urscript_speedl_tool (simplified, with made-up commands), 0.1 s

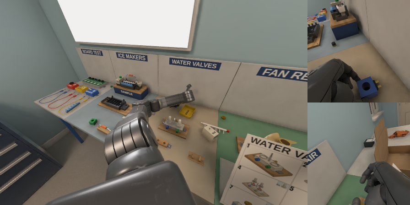R 552 246 146, 27 57 77, 94 0 -33, 19, tips 17 23 106, 17 71 108, 6 43 74, -10 40 66, -21 39 59. L 152 554 667, 19 91 38, 89 0 -45, 21, tips 15 -21 124, 15 -72 126, 7 -43 74, -10 -41 66, -22 -39 59. Base. Head 72 38. Camera 579, -2 62 78, 100 4 0

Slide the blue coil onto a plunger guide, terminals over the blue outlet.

right: speedl(in_tool([0.000, 0.000, 0.000, 0.00, 0.00, 0.00]), a=5)
right: rq_move(203)
right: set_thumb([0.000, 0.000, 0.000])
right: set_index([0.000, 0.000, 0.000])
right: set_middle([0.000, 0.000, 0.000])
right: set_ring([0.000, 0.000, 0.000])
right: set_little([0.000, 0.000, 0.000])
left: speedl(in_tool([0.000, 0.000, 0.000, 0.00, 0.00, 0.00]), a=5)
left: rq_move(237)
left: set_thumb([0.005, -0.035, -0.009])
left: set_index([0.010, 0.032, -0.018])
left: set_middle([0.000, 0.000, 0.000])
left: set_ring([0.000, 0.000, 0.000])
left: set_little([0.000, 0.000, 0.000])
set_base([0.000, 0.000, 0.00])
set_head([0.00, 0.00])
